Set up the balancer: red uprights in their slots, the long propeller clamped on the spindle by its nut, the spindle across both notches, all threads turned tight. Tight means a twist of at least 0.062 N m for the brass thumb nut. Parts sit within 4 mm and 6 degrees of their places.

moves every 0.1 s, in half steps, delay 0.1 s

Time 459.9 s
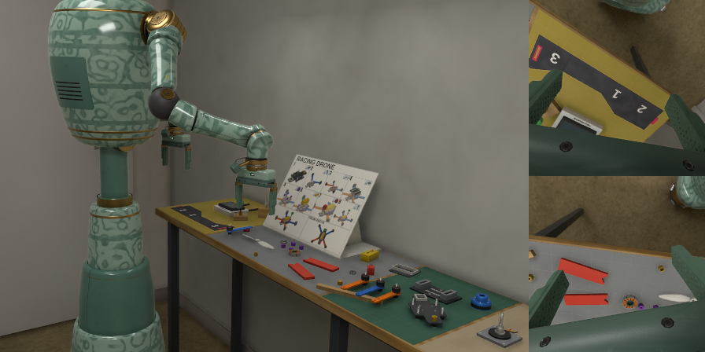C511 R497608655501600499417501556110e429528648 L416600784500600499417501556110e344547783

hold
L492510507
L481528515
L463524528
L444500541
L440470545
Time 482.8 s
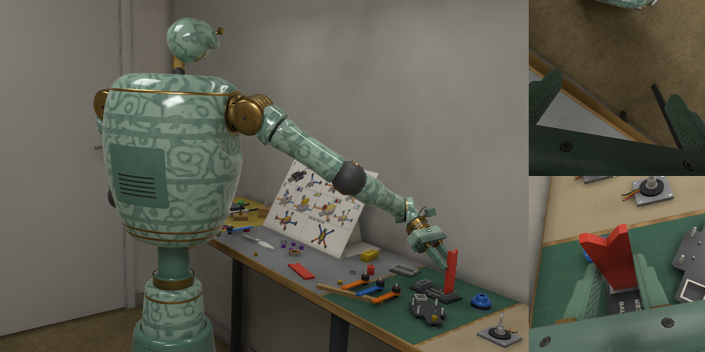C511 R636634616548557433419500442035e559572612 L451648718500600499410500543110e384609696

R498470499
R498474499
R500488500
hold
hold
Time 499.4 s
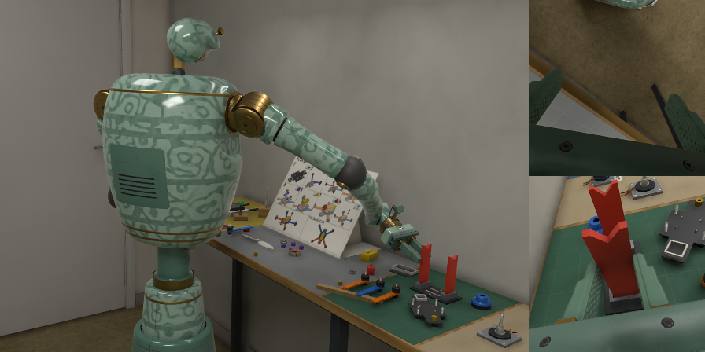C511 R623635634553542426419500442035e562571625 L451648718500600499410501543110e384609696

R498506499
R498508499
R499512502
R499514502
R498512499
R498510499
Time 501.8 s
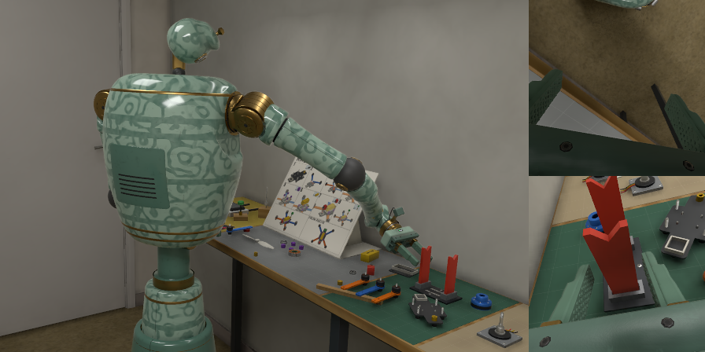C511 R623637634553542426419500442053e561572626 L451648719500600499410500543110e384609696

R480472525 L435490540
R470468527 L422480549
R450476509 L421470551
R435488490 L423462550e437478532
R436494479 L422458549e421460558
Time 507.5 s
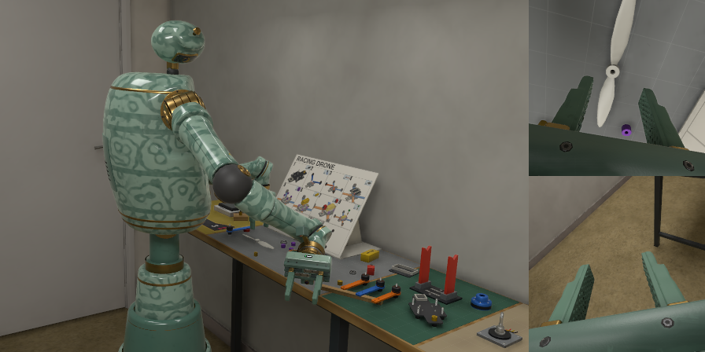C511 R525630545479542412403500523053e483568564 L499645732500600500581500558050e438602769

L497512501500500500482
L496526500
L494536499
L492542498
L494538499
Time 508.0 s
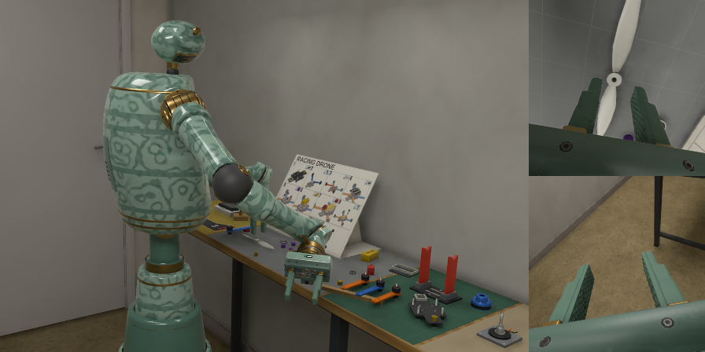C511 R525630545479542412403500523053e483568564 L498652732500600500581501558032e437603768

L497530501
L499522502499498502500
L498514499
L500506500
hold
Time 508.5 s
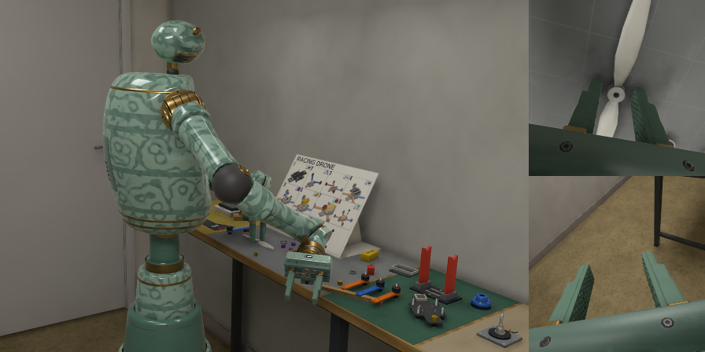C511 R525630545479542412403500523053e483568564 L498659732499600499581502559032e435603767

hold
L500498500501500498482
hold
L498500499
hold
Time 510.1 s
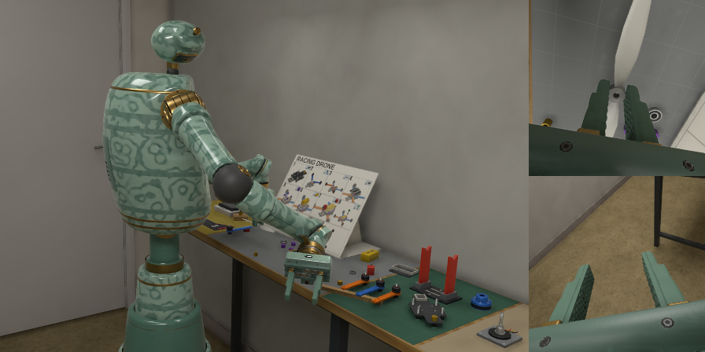C511 R525630545479542412403500523053e483568564 L498643732499600499581501559017e438602769

R511508526514494508497 L504486522505506496500
R523518555532488517500 L509470550508510493500
R532518581543480521500 L514458576513514493500
R538514599551474523500 L514452589514516494500
R540510608554470522500 L513448595514518494500e494470554
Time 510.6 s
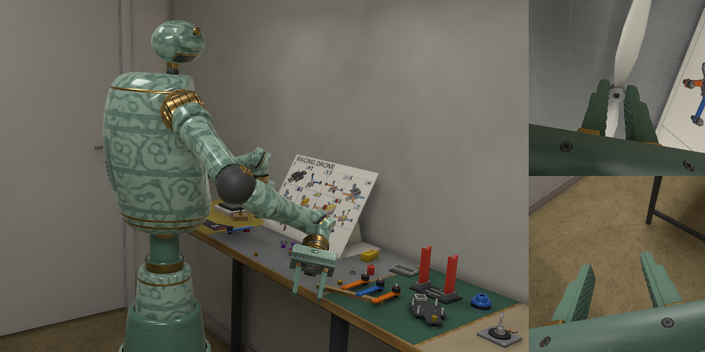C511 R530634558482561423402483510050e484569566 L500637745504600507585493552017e438599775

R540502608551470518500 L513450595513518493500e490470549
R537496608549468515500 L510452596512518495500e487468550
R538492607546468511500 L509454598510520498500e487468550
R538490607543470509500 L511458599509522500500e488468544
R538492607539470507500 L510462600506522501500e486470538
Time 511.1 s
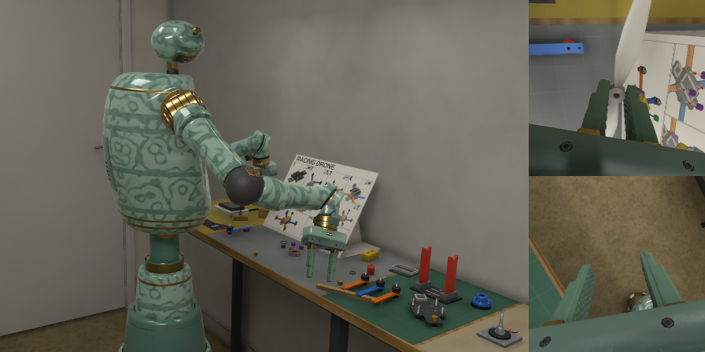C511 R541634588489588453409473470050e489570571 L504624771510598515593485534017e435590790

R540496608538470502500 L512466601504522502500e489472533
R540502608536472501500 L512474600502524505500e496476525
R541510606532474499500 L519482601498526508500e508478518
R543522602530476498500 L524490599493526510500e521480511
R542536595527480496500 L531502594490526510500
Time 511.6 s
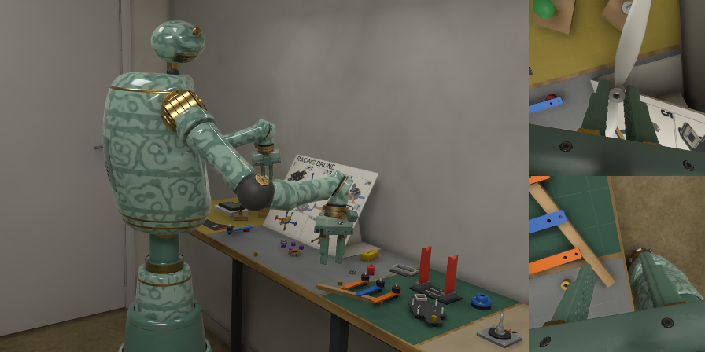C511 R553635617496598483422486439050e496577583 L508617799508599513599490511017e434583798

R540544587523482494500 L535512587487526511500
R533544570516486495500 L535516571487522511500
R525540550512492495500 L530516550489516508500
R515524524 L517510523495510504500
R503508504 L504502505
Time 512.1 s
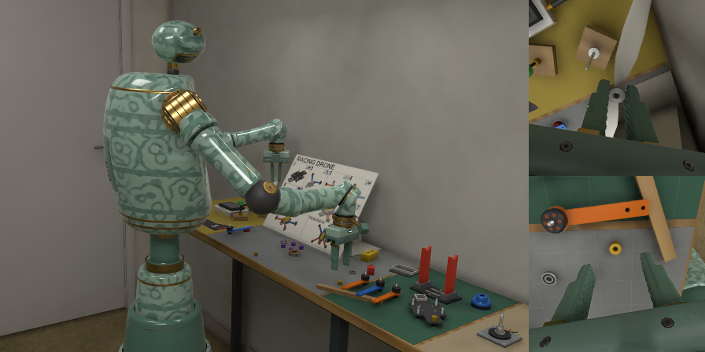C511 R562646637499600500431499428050e501584599 L517620819500600499600500492017e448576797

R497500496501500498500
hold
hold
L490504502
R498500499 L478508502
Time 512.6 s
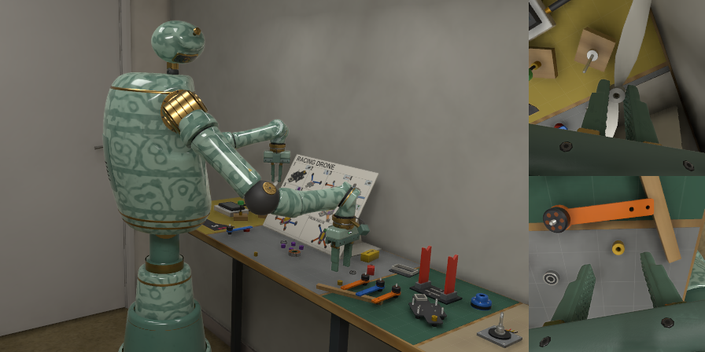C511 R562646637500600500431500428050e500584599 L517620819500600500600500491017e449576796

L468512505
L462514507499500502500
R500500500 L468518505
L475518505
L486516501
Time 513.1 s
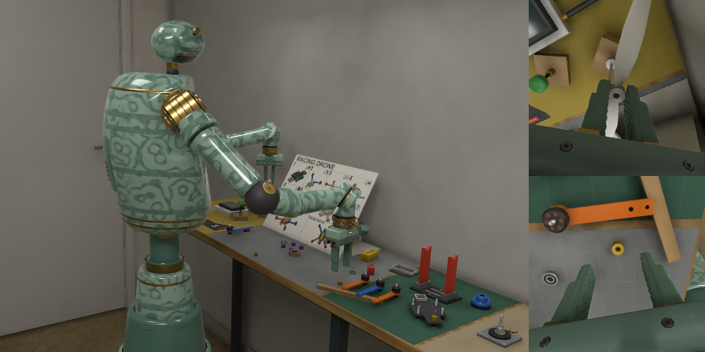C511 R562646637500600500431500428050e500584599 L509624820499600500600501491017e441578799

L496514500
L498514499
L498516499
L500524500
L500532500
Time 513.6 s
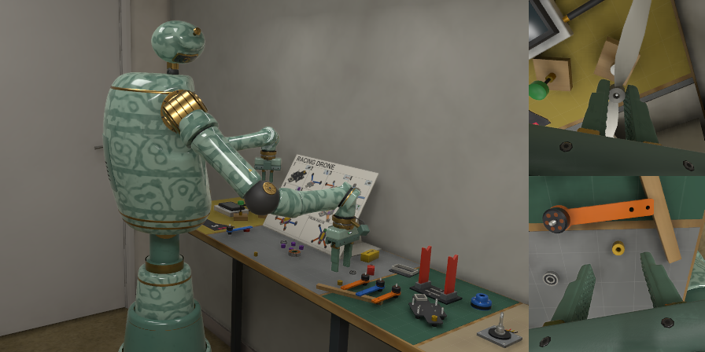C511 R562646637500600500431500428050e500584599 L507629820499600500600501491017e439580798

L500536500
L498536499
L498536499
L500534500
L500528500
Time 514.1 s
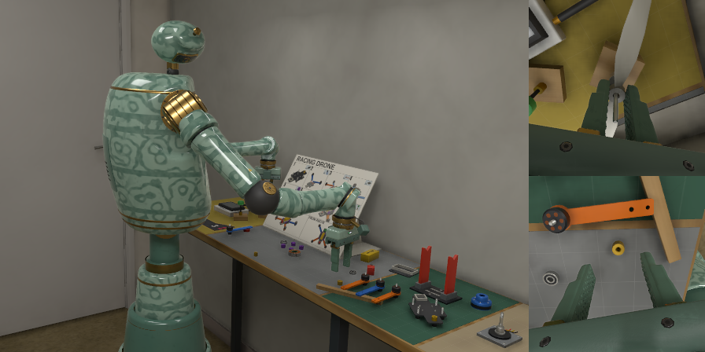C511 R562646637500600500431500428050e500584599 L507639820499600500600501491017e440582796

L498520499
L498512499
L499508502
L500504500
hold
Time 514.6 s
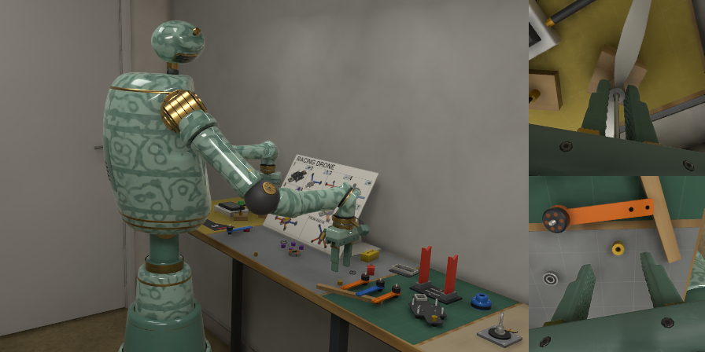C511 R562646637500600500431500428050e500584599 L507643821499600500600501491017e441583795

hold
hold
L498502499500500500517
hold
hold
L500500500
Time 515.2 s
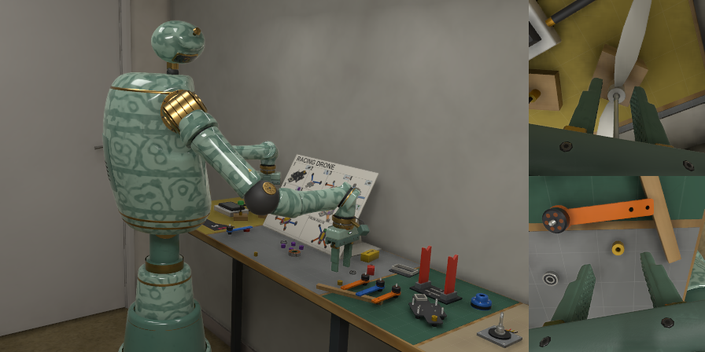C511 R562646637500600500431500428050e500584599 L507644820499600500600501491034e441583795

L500490500
L500474500
L498458499
L498444499e498492508
L500438500
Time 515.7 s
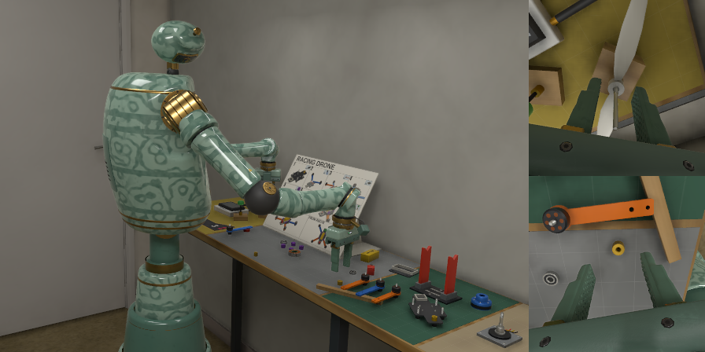C511 R562646637500600500431500428050e500584599 L507639820499600500600501491034e440582796

L500436500
L498440499
L498452499
L500470500
L500486500
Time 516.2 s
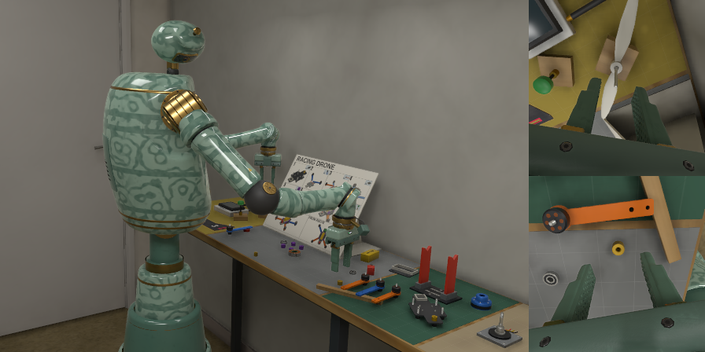C511 R562646637500600500431500428050e500584599 L507623820499600500600501491034e439579799

hold
hold
R499510497500500500483
R500522496
R499534497
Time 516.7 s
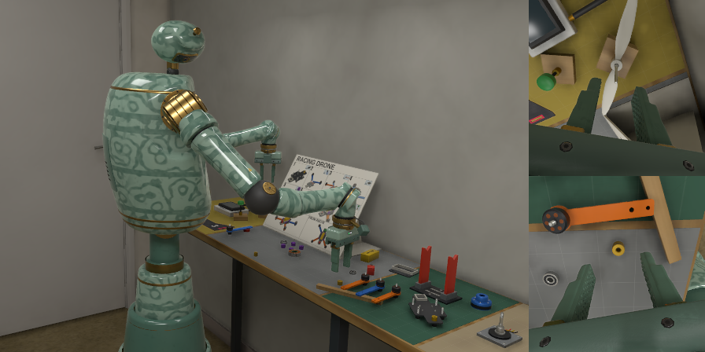C511 R562647637500600500431500428040e500584600 L507621820499600500600501491034e440578800

R499540497
R499534497498500499500
R499524497
R498518499
R500512500
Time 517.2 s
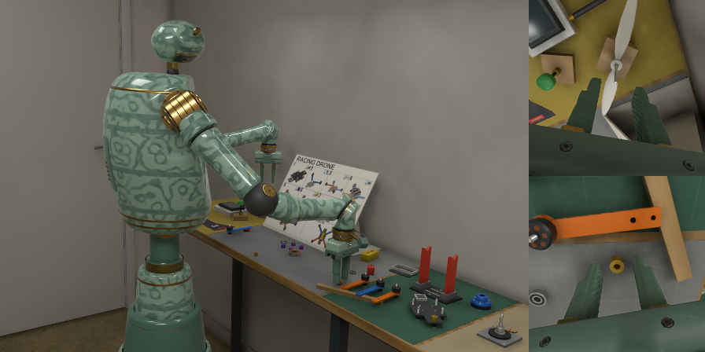C511 R562656636500600499431500428033e500586603 L507621820499600500600501491034e440578800

R500506500
hold
hold
R500498500500500500479
hold
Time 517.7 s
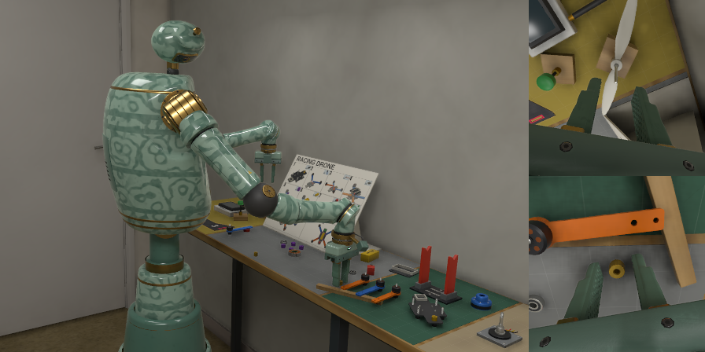C511 R562658636500600499431500428033e500587603 L507621820499600500600501491034e440578800

hold
hold
R498496499 L497498496
R498480499500500500496 L494492481
R498462499 L489486462
R497442501 L482488440
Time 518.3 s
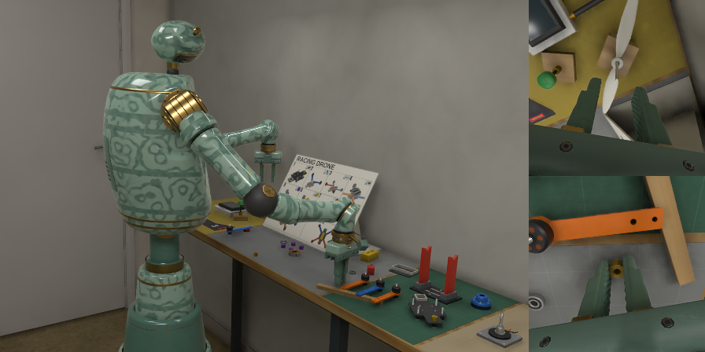C511 R562656636500600499431500428015e500586602 L507621819499600500600501491034e439578800

R491430504 L478496427
R469430515 L476506422e472516497
R446436528 L478512422e477518492
R431438536 L481512433
R430438537 L484508449
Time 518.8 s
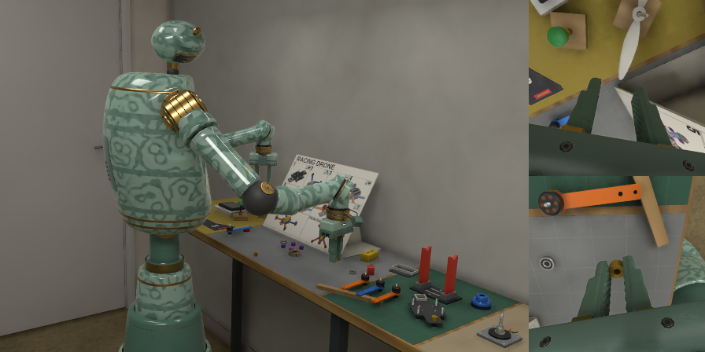C511 R556639639501600499431500428015e499583595 L501620800499600501600501491034e431581800

R439448533 L490502472
R453460525
R473478513 L500500500
hold
hold
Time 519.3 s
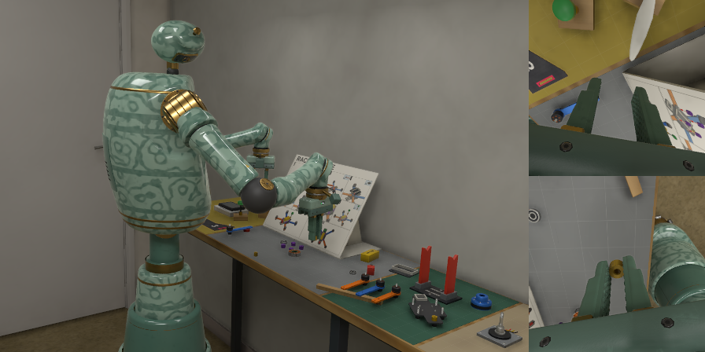C511 R542627647501600499431500428015e498580590 L499621793499600500600501491034e430582800

R499500502
hold
B500503506
B501507515
R499498502 B501512526
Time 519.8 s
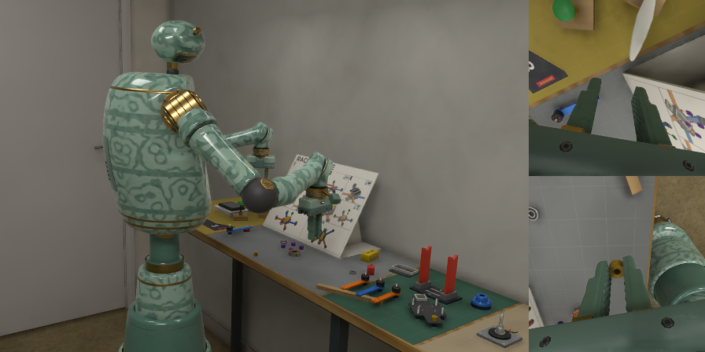C511 R542627648500600500431500428015e499580591 L499621793499600500600501492034e429582800

B501517536
B501521546
B501525554
B501529562
B501532569
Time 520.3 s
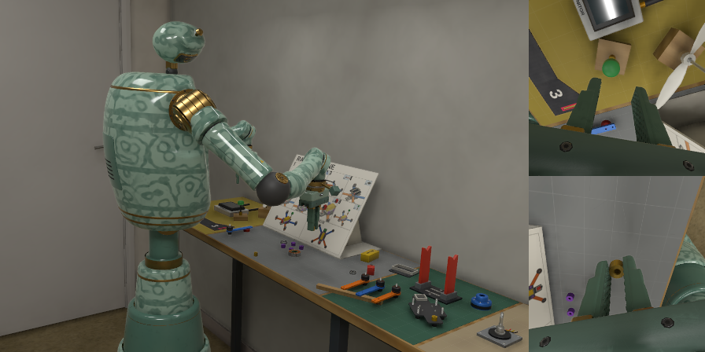C511 R543627676500600499443500418015e509580613 L479621813499600500600501507034e409582809

B501533573
B501534575
B500535577
B500536577
B501536576
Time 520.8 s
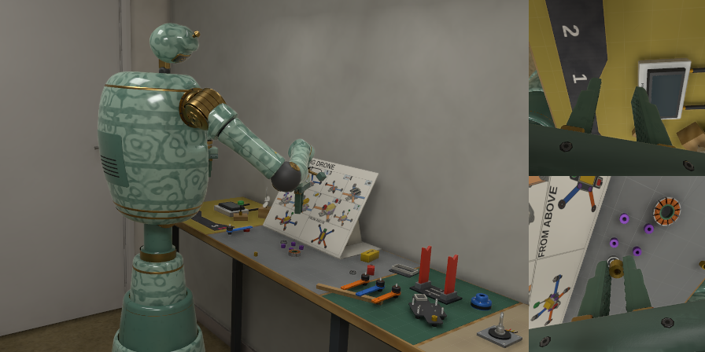C511 R534627728501600499468500405015e519580658 L433622841499600499594501535034e367582818

B501534573
B501532570
B501528562
B501525555
L502498496 B501522547
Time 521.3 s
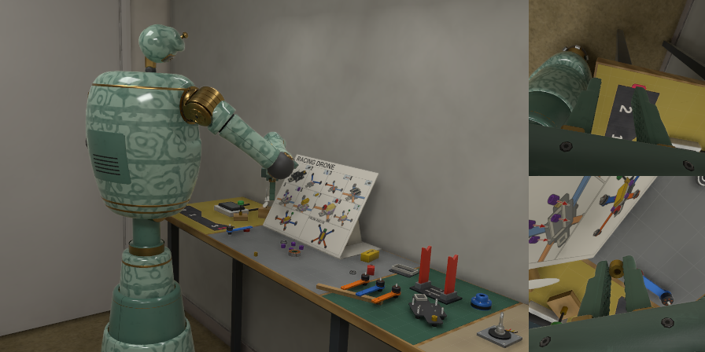C511 R511627774501600499495500400015e515580702 L383622856500600499581501559034e326582815

B501518538
B501513528
B501508518
hold
hold
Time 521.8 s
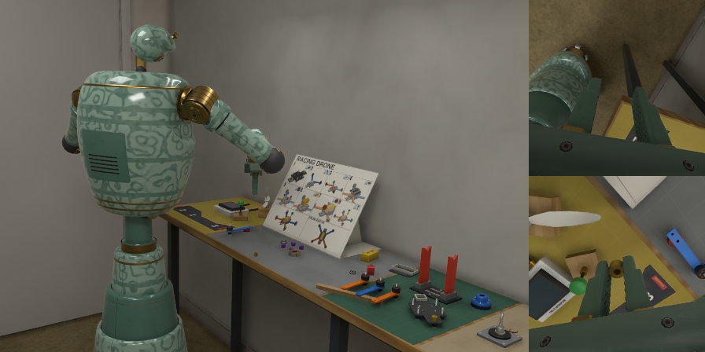C511 R495626793501600500508500400015e510580723 L358622857500600499572501569034e307582810

hold
hold
hold
R501496507500490500500 L524500490507512495526
R501492514497480501500 L553500481516524488500
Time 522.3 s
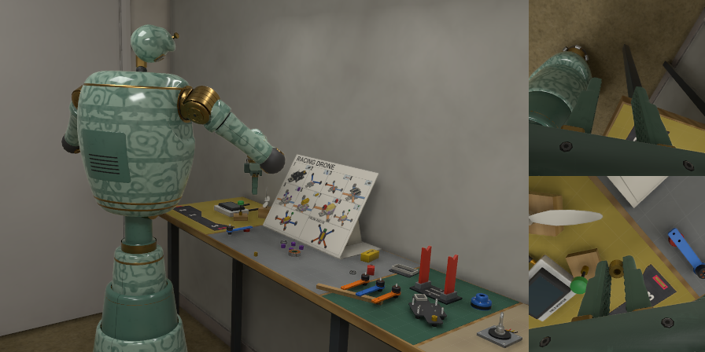C511 R496627793501600500508500400015e510580723 L358622857499600499572501569034e307582810

R503488520497472501500 L576500473522534484500
R503486524497466501500 L590500467529542484500e535552460
R500486525497464501500 L598498466533546481500e539554453
R502484526499462502500 L601498463535546480500e534548453
R503484524500462500500 L597498463539546482500e525538457
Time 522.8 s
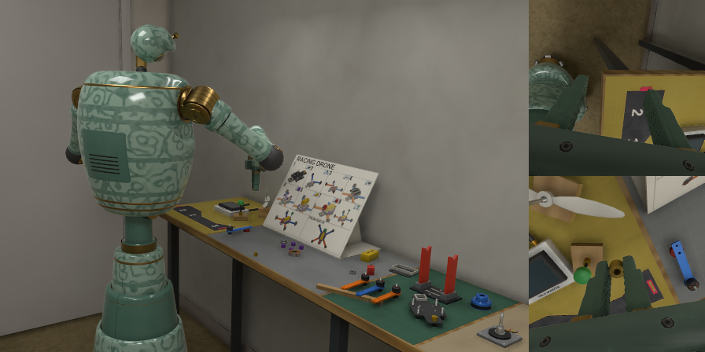C511 R496624799500600497535497406015e508579730 L379621850517597519589477538060e314593801

R503486524500464500500 L599496462542546484500e520532458
R502486526499464502500 L599494462544544485500e514524465
R502488526499464502500 L599494464544542485500e511516472
R502490526502462501500 L599494462549542485500e509514475
R503490524502462501500 L598494462550540486500e510512481
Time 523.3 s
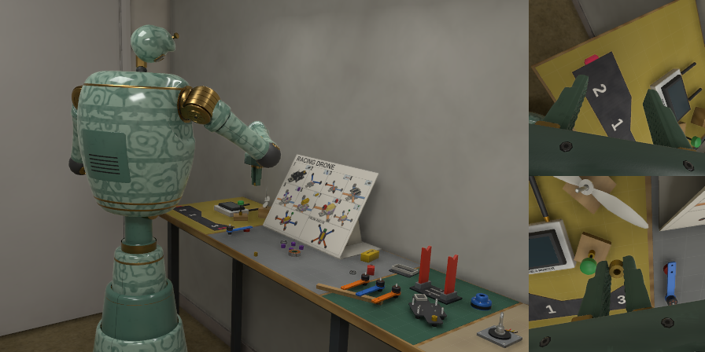C511 R497620806500600496566497425015e506577738 L406620840544580541590458486060e320601791

R505492525502464501500 L599494460552538487500e516512483
R503494529504464502500 L598494462554536488500
R505498530504462502500 L599494460557532487500
R505500530503462499500 L596492461558528488500
R506502531504464500500 L595492458558524488500
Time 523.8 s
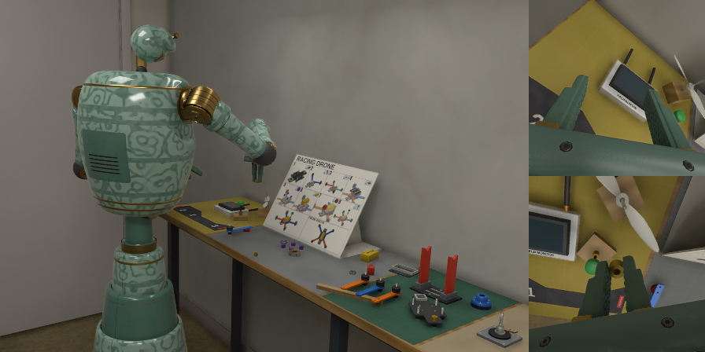C511 R498619813500600497588499453015e502577744 L434618830568548555572469438060e326604787

R506504531504464500500 L592492459558520488500
R504504527504470500500 L579494463549516490500
R505504521503476499500 L560498469538512493500
R502502513 L532500483521506495500
hold
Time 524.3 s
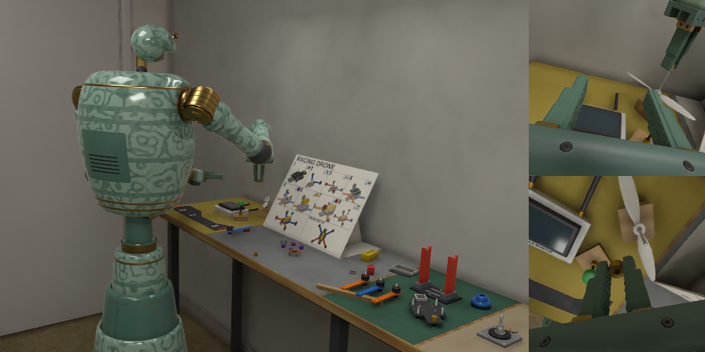C511 R500620821500600500598500481015e498577750 L456615820581513558558498419060e340608780

hold
R498500499500498500500
hold
hold
R510502498
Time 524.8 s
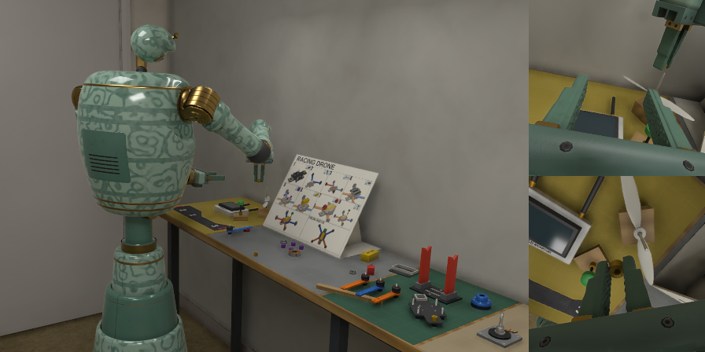C511 R500620822500600500599500483015e498577750 L457616819581510557558500418060e341608779

R522504498
R531506496
R536510497501502498500
R529514497
R517514498
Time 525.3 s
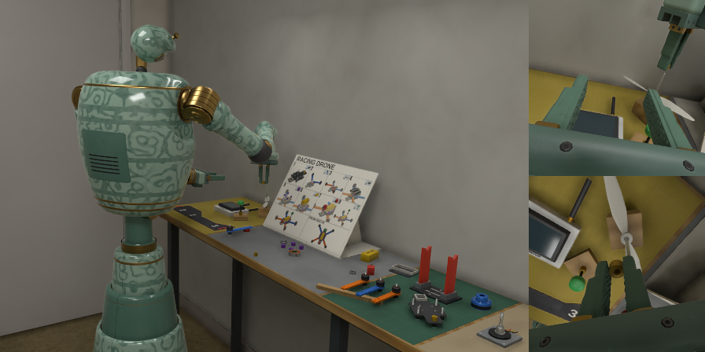C511 R506622821500600500599500483015e499576750 L457616819581510557558500418060e341608779

R507514499
R502514501
R500516500
R501520498
R501526498
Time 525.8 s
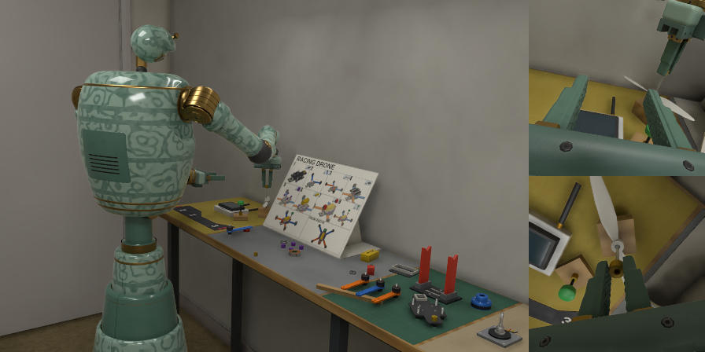C511 R508626821501600500598499483015e498577750 L457616819581510557558500418060e341608779

R500534500
R498536499
R498534499
R500528500
R500520500
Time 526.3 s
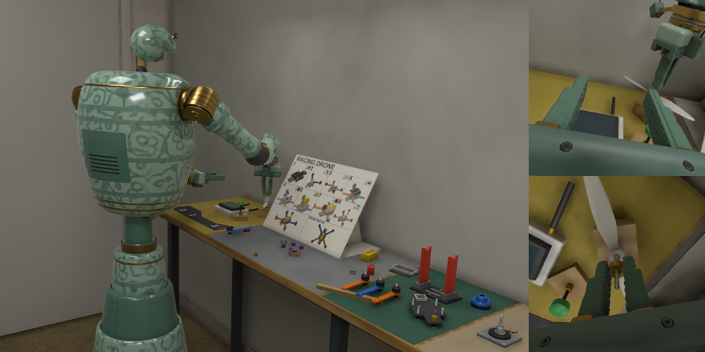C511 R509635821501600500598499483015e496579750 L457616819581510557558500418060e341608779

R500512500
R500508500
hold
hold
hold
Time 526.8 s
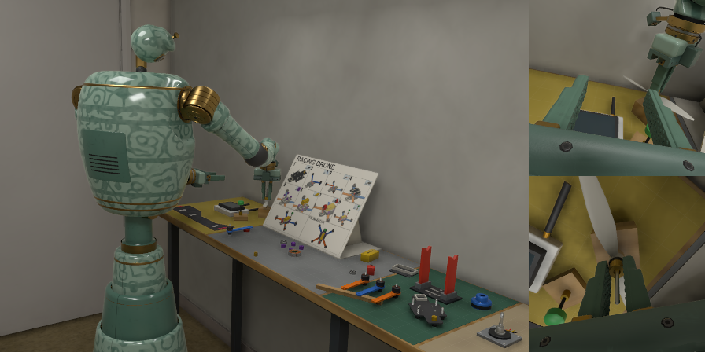C511 R509639821501600500598499483015e495579750 L457616819581510557558500418060e341608779

R500500500502536501500
R500500500502570501500
R498502499500582500500
R498502499500584500500
R498500499500584500500
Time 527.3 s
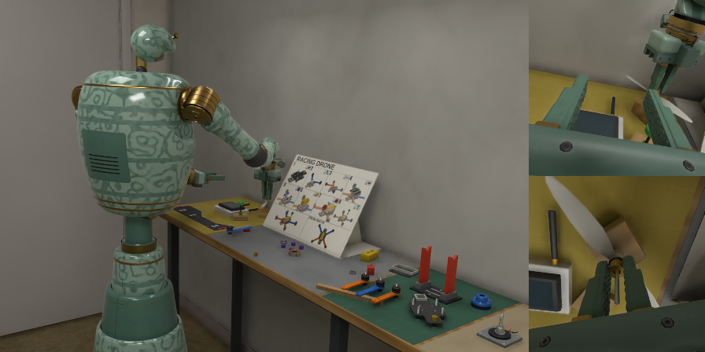C511 R509639821501600501578500437015e495580750 L457616819581510557558500418060e341608779

R500498500500578500500
R500486500500548500500
R500470500
R501454498e502496501
R501446498e504494502
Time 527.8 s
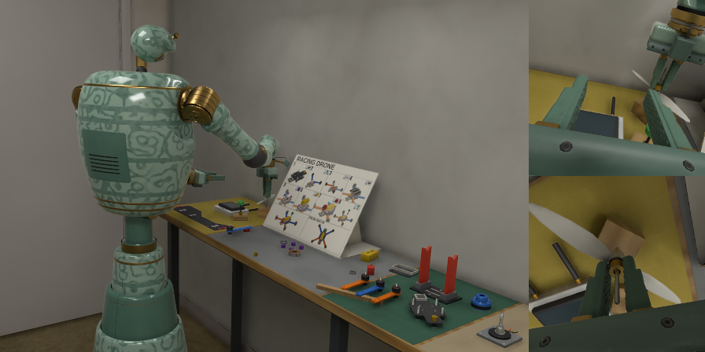C511 R509635821501600501542500409015e494581750 L457616819581510557558500418060e341608779

R498442499
R500442500
R500442500
R498444499
R491446504
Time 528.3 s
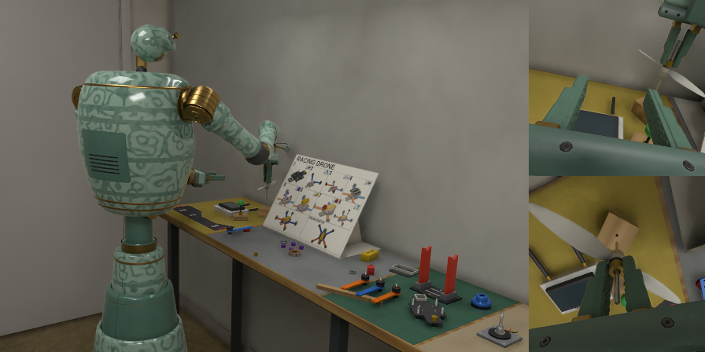C511 R509619821501600501543500410015e496578750 L457616819581510557558500418060e341608779

R479456509
R460472519
R443490526
R436498531
R433500532
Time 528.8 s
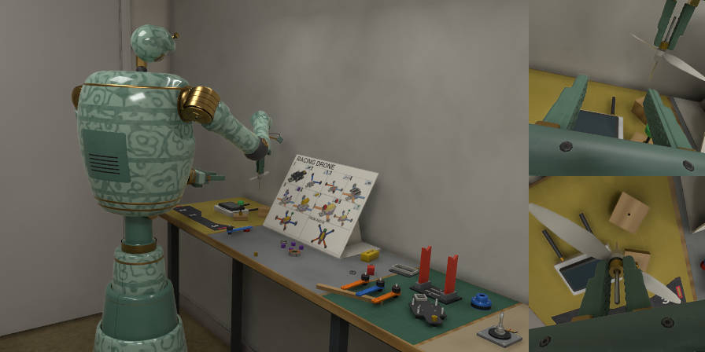C511 R499611826501600501543500410015e495575755 L457616819581510557558500418060e341608779

R434500530
R437498530
R446498525
R458498519500494500500e471500521
R478498511500468500500
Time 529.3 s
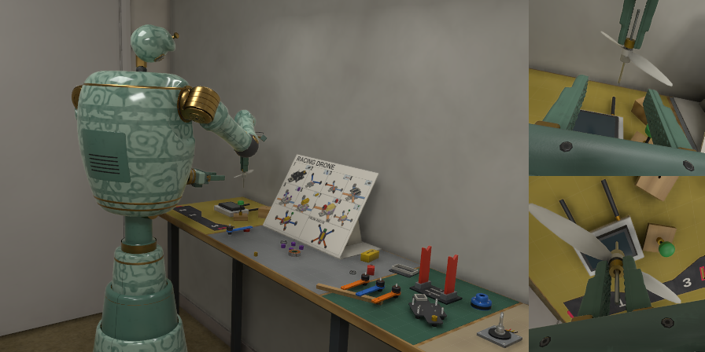C511 R482611834501600500543500410015e486573763 L457616819581510557558500418060e341608779

R494498503500438500500
R500498500500424500500
R501500498500422500500
R499500497500424500500
R499498497500430500500
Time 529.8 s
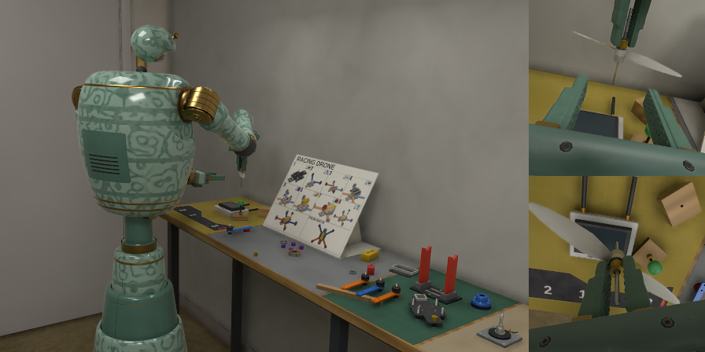C511 R481611835501600500587499451015e484573765 L457616819581510557558500418060e341608779

R500498500500456500500
R500498500500484500500
hold
hold
R500500500500484500500 L518502509500500500474
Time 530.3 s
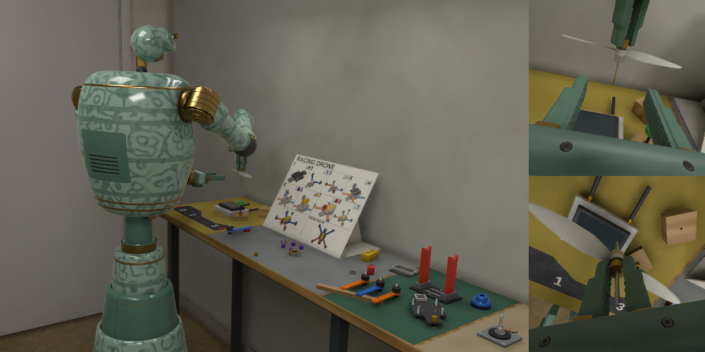C511 R481611835501600500597499476015e484573764 L457616819581510557558500418060e341608779

R500500500500470500500 L539506525
R500498500500480500500 L555508536499500502500
L564508541
R501498498 L564508541497500501500
L557508537
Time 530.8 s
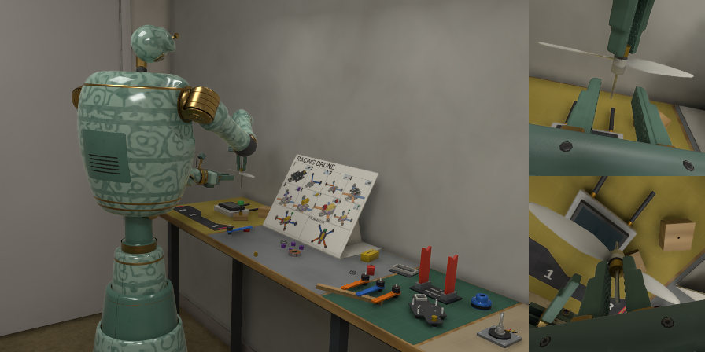C511 R481611835501600500599499490015e484573764 L471618828581511557558500418034e353606783

L541504529
L528502520
L518502514
L513502509
L507500504
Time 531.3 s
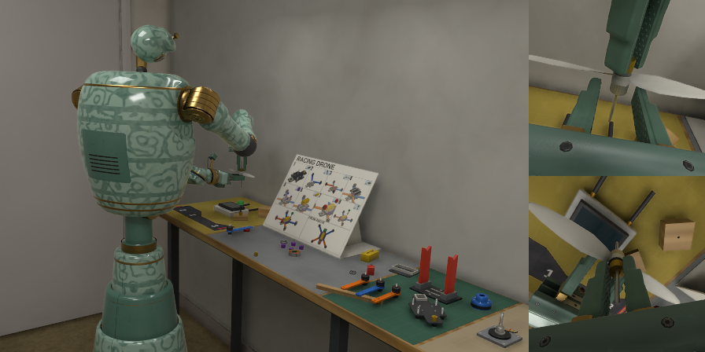C511 R481611835501600500599499490015e484573764 L480619834581512557558499418034e365602786

hold
hold
L498500499500502500466
L500500500
hold
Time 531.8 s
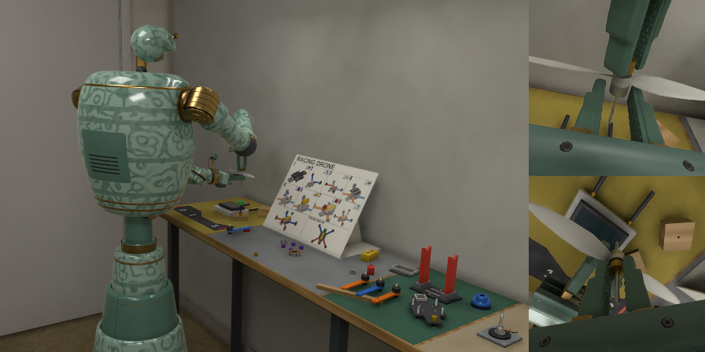C511 R481611835501600500599499490015e484573764 L481619834582512556557499418017e366601787

R498500499500498500500
hold
hold
R498500499500544500505
R500500500500590500500
